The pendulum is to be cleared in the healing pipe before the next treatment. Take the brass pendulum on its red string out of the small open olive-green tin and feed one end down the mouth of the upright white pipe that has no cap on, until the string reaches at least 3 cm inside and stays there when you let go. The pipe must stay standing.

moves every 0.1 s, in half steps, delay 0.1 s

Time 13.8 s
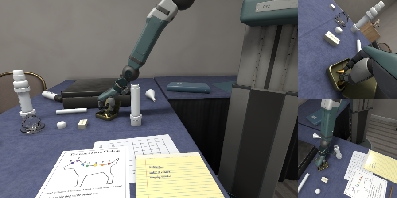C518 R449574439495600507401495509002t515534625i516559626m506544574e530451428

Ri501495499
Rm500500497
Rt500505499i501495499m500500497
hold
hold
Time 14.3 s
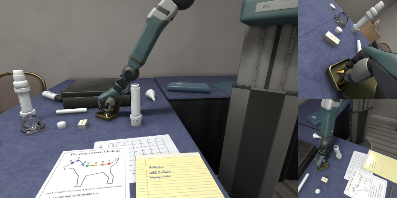C518 R449574439495600507401495509001t515535625i516558626m506544569e530451428

R500496500
R500486500t501506498i501494498m500500499
R498474499
R498462499
R500458500
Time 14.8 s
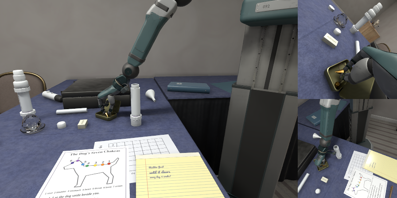C518 R449569439495600507401495509001t515535625i516558626m506544568e529446428

R500458500
R500472500
hold
hold
hold
R509482498
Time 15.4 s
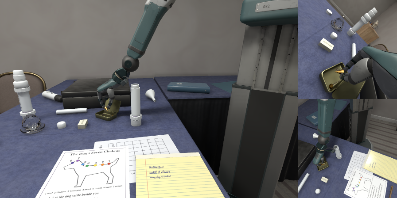C518 R449564439495600507401495509001t515535624i516558626m506544568e528439428

R519462497
R528436495502498501500
R535420493
R533406492504496501500
R528406495506494502500
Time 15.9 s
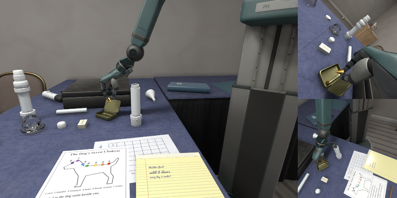C518 R455547438494599509400493508001t515535624i516558626m506544568e528419428

R518418496508490502500
R509434498510490501500
R505442497512488503500
R503442497512486503500
R510430494514486504500
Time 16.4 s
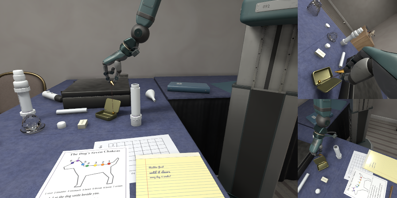C518 R458529438490598517401490497001t515535624i516558626m506544568e532402427

R517416490514484504500
R526404482515484506500
R534398476515482506500
R543400472515482504500
R552406469515482504500
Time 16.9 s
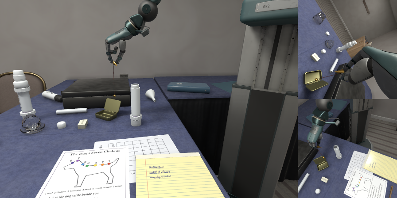C518 R465505433482594527403487480001t515535624i516558626m506544568e543380423

R562420463514482504500
R567434458514482504500
R565452460514482504500
R556468463512484503500
R545482471510486503500
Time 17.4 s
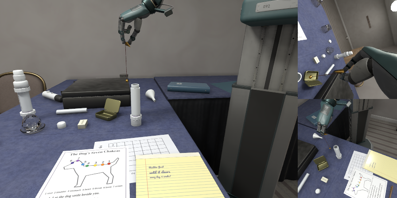C518 R481489424473590535408486463001t515535624i516558626m506544568e557364417

R537488477508488502500
R528496481506492502500
R520498487504494501500
R510500492
R503500497500500500500
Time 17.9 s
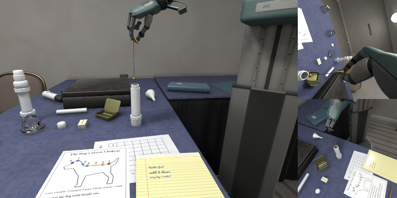C518 R487488420468587537411487456001t515535624i516558626m506544568e560362415

hold
hold
hold
hold
hold
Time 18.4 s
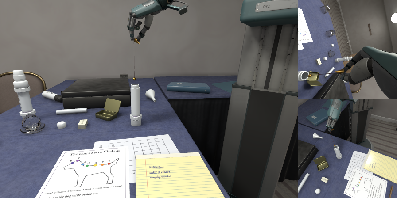C518 R487488420469588537411486457001t515535624i516558626m506544568e560362415

hold
hold
hold
hold
hold
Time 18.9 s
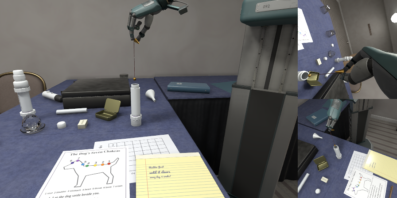C518 R487488420469588537411486457001t515535624i516558626m506544568e560362415

hold
R502504501
R502510499
R503520497
R501530496
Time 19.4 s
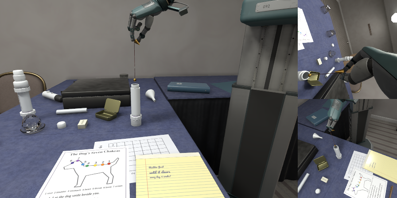C518 R488490420469588537411486456001t515535624i516558626m506544568e559363415

R501542498502498501500
R502550499503496503500
R502558499511492507500
R502562499516488511500
R504560499520486512500
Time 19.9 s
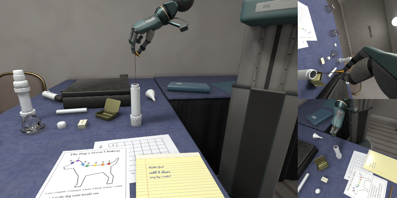C518 R488503420463584540414486451001t515535624i516558626m506544568e547374415

R504556499520486512500
R504548499516488511500
R502538499512490508500
R500526500509494505500
R500516500505496504500
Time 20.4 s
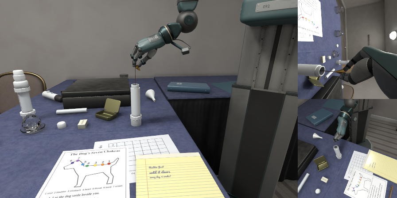C518 R488514420453575547420487441001t515535624i516558626m506544568e538387415

hold
hold
hold
hold
R502504499504498501500
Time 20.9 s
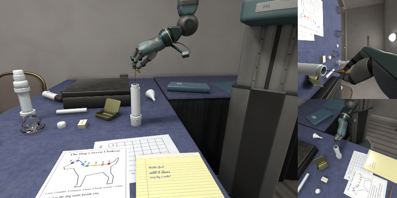C518 R488515420452574547421486440001t515535624i516558626m506544568e537389415

R505510497505496504500
R508520494511492507500
R511528491516488511500
R514536487522484512500
R514542485524484513500
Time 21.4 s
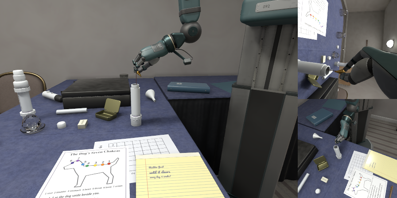C518 R490520418443565551427489433001t515535624i516558626m506544568e532398413

R517546484525484515500
R517548484523484515500
R514552487520488512500
R508556492514492510500
R505556495509496506500
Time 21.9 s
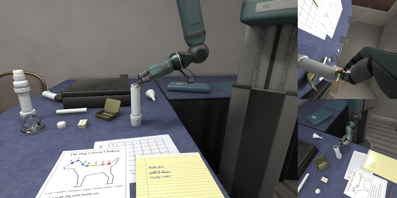C518 R493532415430548554437494423001t516535624i516558626m506544568e527418410

R502550499
R500542500
R500536500
R501526498
R501518498t500506499
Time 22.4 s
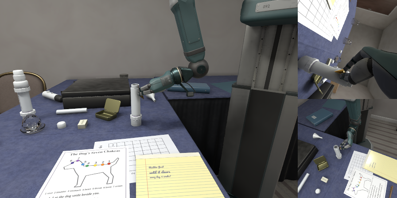C518 R493542415429546554437495422001t516535624i516558626m506544568e526430410

R500510500t500502499i500498499m500500501
Rt500497500i499504500m500500502
Rt500493500i499508500
Rt500492500i499508500m500500502
Rt500494500m500500502
